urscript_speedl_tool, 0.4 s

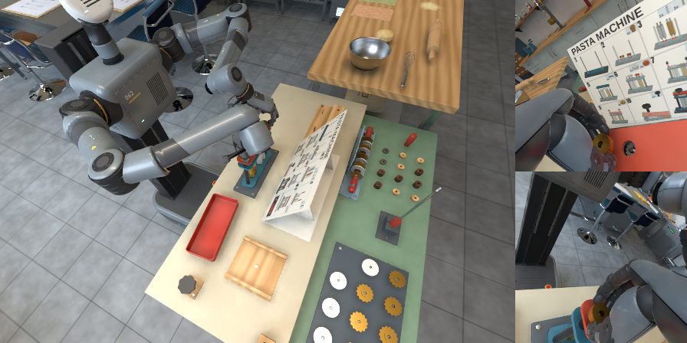R -81 642 469, -1 100 0, -38 0 93, 22, tips 16 27 123, 25 66 125, 6 65 124, -13 40 64. L -7 641 619, 0 100 0, -100 0 -6, 25, tips 16 -24 123, 25 -64 125, 6 -66 124, -13 -40 67. Base. Camera 857, -4 85 53, 100 5 0

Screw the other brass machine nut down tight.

speedl(in_tool([-0.001, 0.004, 0.002, 0.01, 0.00, 1.75]), a=5) # right
rq_move(236) # right
set_thumb([0.001, 0.007, -0.001]) # right
set_index([0.000, -0.003, 0.000]) # right
set_middle([0.000, -0.002, 0.000]) # right
set_ring([0.000, 0.000, -0.009]) # right
speedl(in_tool([0.000, 0.005, 0.003, 0.00, -0.02, 1.70]), a=5) # left
rq_move(239) # left
set_thumb([0.001, -0.024, -0.005]) # left
set_index([0.000, 0.015, -0.001]) # left
set_middle([0.000, 0.011, -0.003]) # left
set_ring([0.000, 0.000, -0.012]) # left
set_base([0.000, 0.000, 0.000])
